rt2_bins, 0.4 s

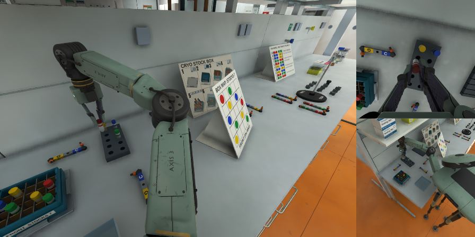R 799 105 117, 1 0 -100, 42 -91 0, 16. Base. Camera 238 -32 452, 76 -29 -57, -36 -93 0

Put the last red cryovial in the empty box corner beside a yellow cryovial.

0 85 182 148 128 128 163 233 128 128 128
